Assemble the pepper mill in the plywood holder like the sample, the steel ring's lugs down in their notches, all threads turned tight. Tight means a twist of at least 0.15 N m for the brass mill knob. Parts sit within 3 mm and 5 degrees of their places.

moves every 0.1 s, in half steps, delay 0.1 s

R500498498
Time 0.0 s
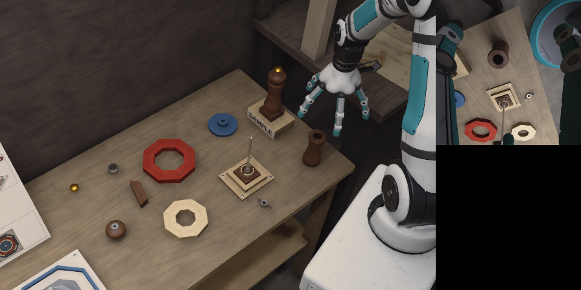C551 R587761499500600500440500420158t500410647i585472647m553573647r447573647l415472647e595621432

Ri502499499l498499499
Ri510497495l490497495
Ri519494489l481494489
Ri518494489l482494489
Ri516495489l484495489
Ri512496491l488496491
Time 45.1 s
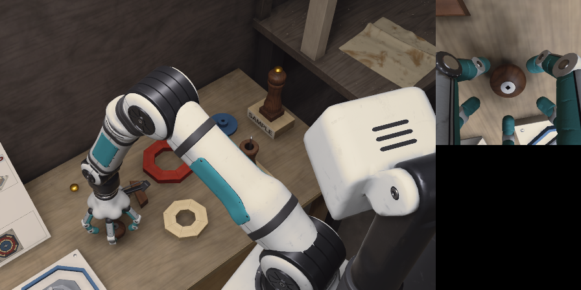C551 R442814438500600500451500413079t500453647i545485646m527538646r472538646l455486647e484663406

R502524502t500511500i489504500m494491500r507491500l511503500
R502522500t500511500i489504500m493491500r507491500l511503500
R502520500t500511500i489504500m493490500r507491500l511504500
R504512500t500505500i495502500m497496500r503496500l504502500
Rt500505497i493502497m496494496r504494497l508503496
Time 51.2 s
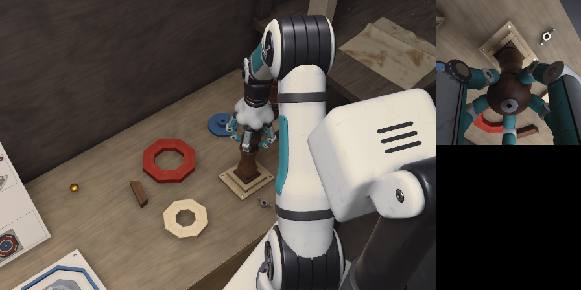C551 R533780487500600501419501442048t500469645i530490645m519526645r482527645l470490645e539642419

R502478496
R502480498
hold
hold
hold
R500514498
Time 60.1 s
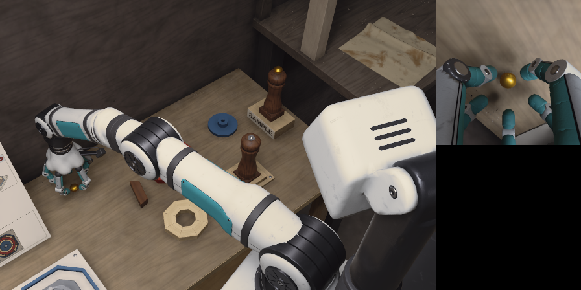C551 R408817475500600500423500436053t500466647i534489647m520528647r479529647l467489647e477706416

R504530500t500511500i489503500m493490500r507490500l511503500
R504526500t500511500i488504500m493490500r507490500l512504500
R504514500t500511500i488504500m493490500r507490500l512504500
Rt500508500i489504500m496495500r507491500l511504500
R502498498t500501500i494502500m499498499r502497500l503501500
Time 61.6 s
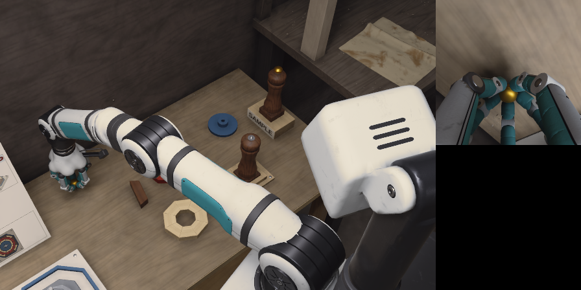C551 R410816475500600500424500435019t500483647i516495646m511514647r489514647l483495647e477705416

R582434508500486500500
R588434508498486500500
R590436506498486500500
R592438506500486498500
R594444508500486498500
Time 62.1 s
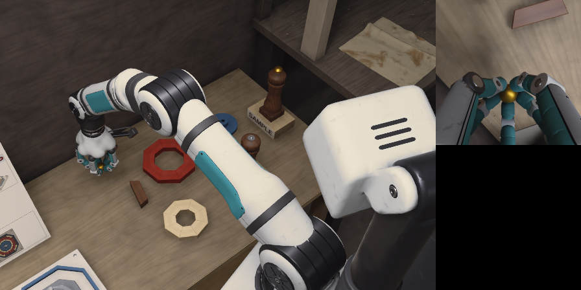C551 R432799477499600500433500426019t500483647i516495646m510514647r489514647l483494647e487676418

R596448508500486500500
R598452508500486500500
R600456508500486498500
R602462508498486498500i486504492m489487491r512487491l517505490
R604468508498486498500
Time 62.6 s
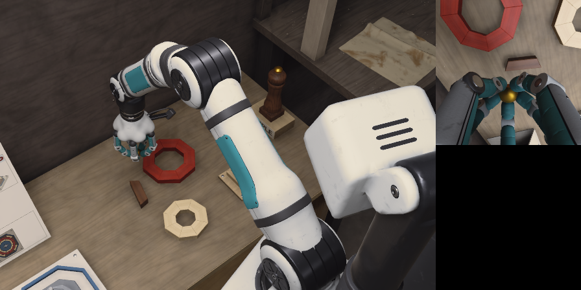C551 R459786479499600501444500417019t500483647i516495646m510514647r489514647l483494647e502657417

R604472510500486498500
R604472510500486500500
R606472508500488500500
R606474508500488498500
R604474508500486498500
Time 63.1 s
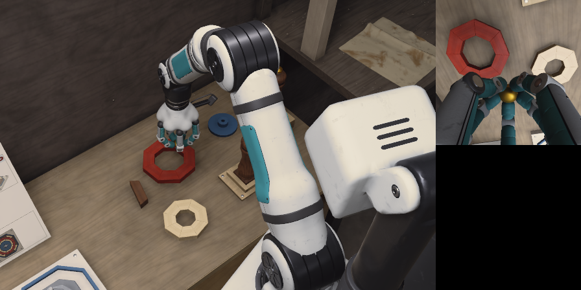C551 R487779482499600500454500411019t500483647i516495646m511514647r489515647l483495647e517646416

R604474508500486498500
R606472508500486500500
R606472506500486500500
R604474506500486498500
R602474508500486498500
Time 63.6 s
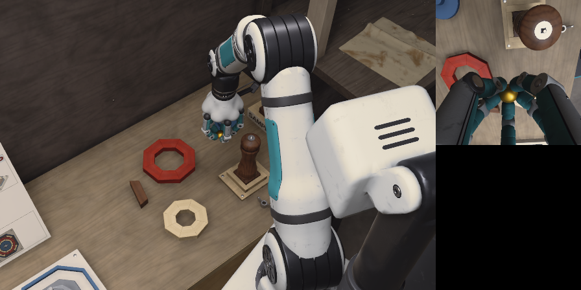C551 R512773485499600500465500406019t500483647i516495646m511514647r489515647l483495647e531639414

R590476506500488498500r511486490l518504490
R570480505500492500500
R540488501500496500500
R516494500
Rm488488491
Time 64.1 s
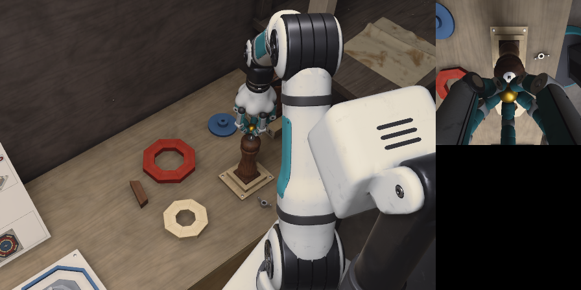C551 R533768487499600500474500403019t500483647i516495646m511514647r489514647l483494647e540637412

R498498498500500498500
hold
R500498498
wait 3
R500498496
hold
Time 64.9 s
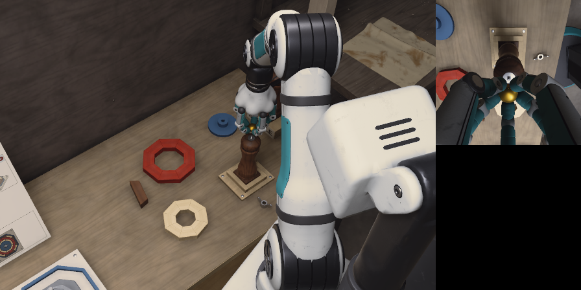C551 R533768487500600500474500403019t500483647i516495646m510514647r489514647l483494647e540637412

hold
hold
R500506498500492500500
R502516498500484500500
R502522498500480500500
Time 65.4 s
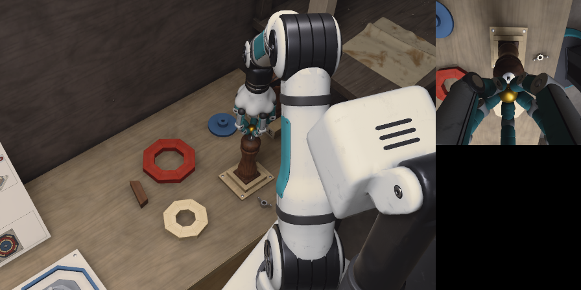C551 R533768487500600500477500403019t500483647i516495646m510514647r489514647l483494647e540637412

R502524496500478500500
R502520496500484500500
R500514498502490500500t499512494i487504493m489488492r512487490l518505489
R500510498
R502510496
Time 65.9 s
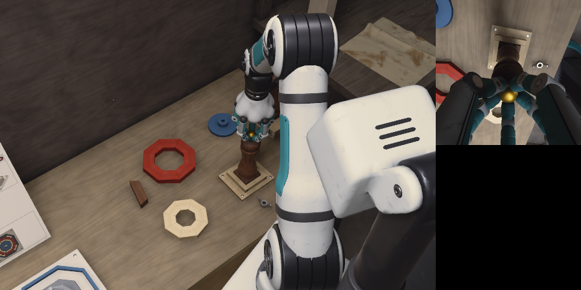C551 R533775487500600500492500400019t500483647i516495647m510514647r489514647l483494647e540639415

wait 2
R500502496
hold
R500502496500504502500
R500502496500518502500
R500502496500536500500
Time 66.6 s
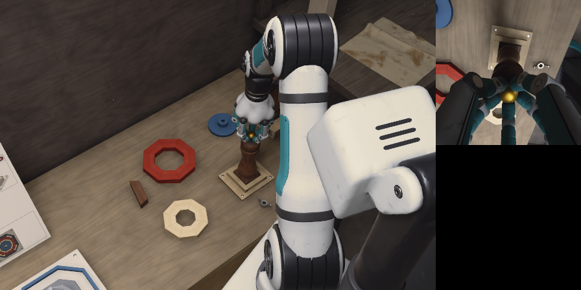C551 R533775487500600501490501401019t500483647i516494647m511514647r490515647l483495647e540640416

R500502496498566500500
R500502496498592500500
R502502496500604500500
R500502496500606500500
R500502496500606500500
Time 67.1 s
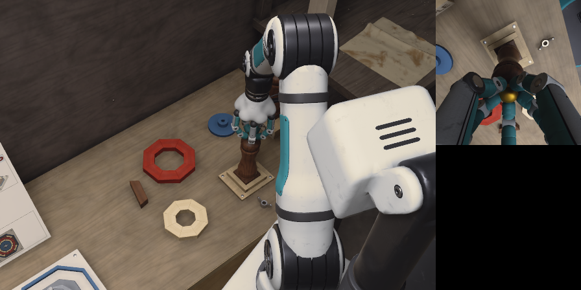C551 R533775487500600500426500433019t500483647i516494647m511514647r490515647l483495647e540640416

R500502496500606500500
R500502496500606500500t499512493i487506492r510486490l518503490
R500502498500606500500
R500502498500608500500
R500502498500608500500
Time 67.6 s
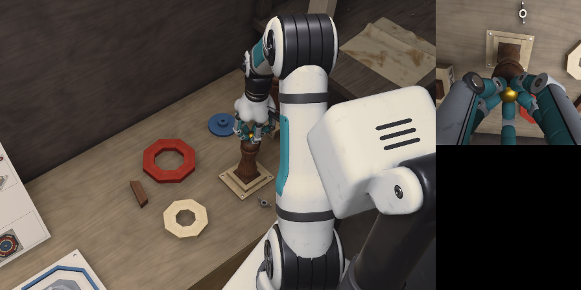C551 R533775487500600500401500514019t500483647i516495647m511514647r490515647l483494647e540640416

R500502498500606500500
R500502498500606500500
R500502498500606500500
R500502498500606500500
R500502498500606500500
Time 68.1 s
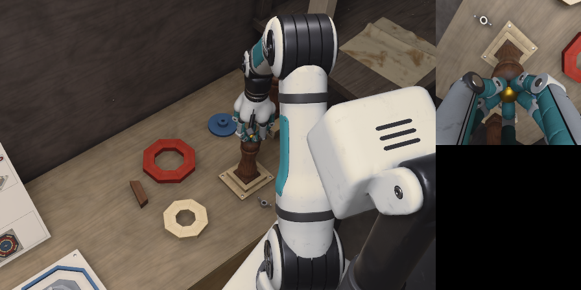C551 R533775487501600500465500594019t500483646i516495646m511514647r490514647l483494647e539640416

R502502498500606502500
R502502498500608502500
R500502498500608500500
R500502498500606500500
R502502498500606500500
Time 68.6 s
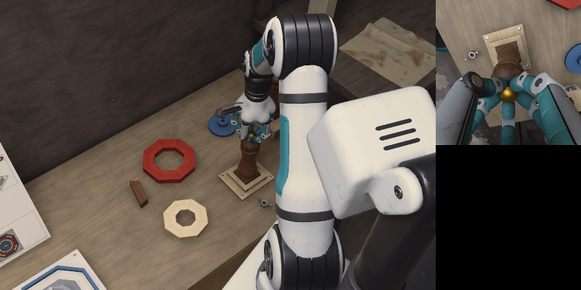C551 R533775487500600500559500581019t500483646i516495646m511514647r490515647l483494647e540640416

R502502498500606500500
R502502496500606500500
R502502496500608500500
R502502498500608500500
R500504498500606500500t499512494i486505493m488487491r510486491l517505490
